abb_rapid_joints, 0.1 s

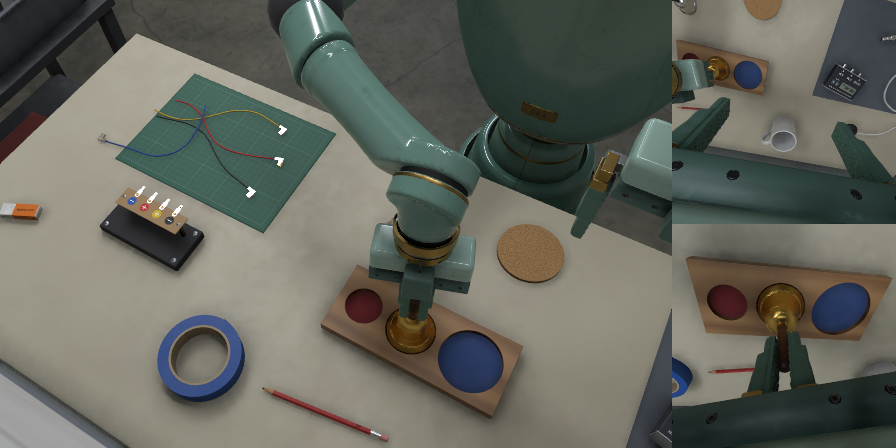R joints 99 11 -90 74 111 -97 75, 590 -13 97, 19 7 -98, -32 95 0, 11. L joints 130 27 -97 73 162 -131 95, 542 171 328, 0 0 -100, 0 100 0, 110. Torso joints 282. Camera 876 82 788, -42 -30 -86, -50 86 -5
T_ROB_R: MoveAbsJ [98.8,10.6,-90.3,73.5,110.6,-97.1,74.6], vmax, fine, tool0;
T_ROB_R: g_MoveTo 11.4;
T_ROB_L: MoveAbsJ [130.1,26.7,-97.4,72.8,162.0,-131.1,95.1], vmax, fine, tool0;
T_ROB_L: g_MoveTo 110.0;
Set_torso [281.7];

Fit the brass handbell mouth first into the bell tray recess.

T_ROB_R: MoveAbsJ [98.4,10.5,-90.4,73.5,110.0,-96.7,74.5], vmax, fine, tool0;
T_ROB_R: g_MoveTo 0.0;
